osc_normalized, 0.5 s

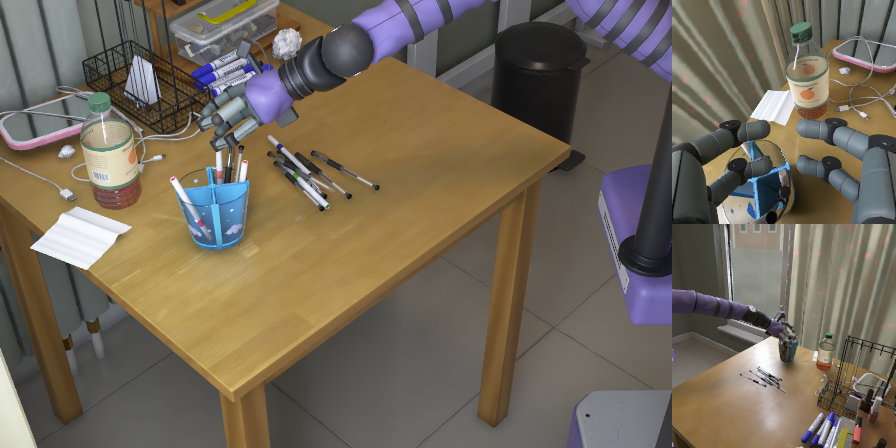R 78 817 168, -6 86 -50, 97 -6 -23, 21, tips 18 -18 130, 18 18 131, -18 19 131, -18 -19 131. Camera -1167 592 1049, 76 2 -65, 1 -100 -2

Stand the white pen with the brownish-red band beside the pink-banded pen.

[-0.041, 0.005, -0.111, 0.004, -0.021, 0.024, 0.67, 0.000, 0.000, 0.000, 0.000, 0.000, 0.000, 0.000, 0.000, 0.000, 0.000, 0.000, 0.000]
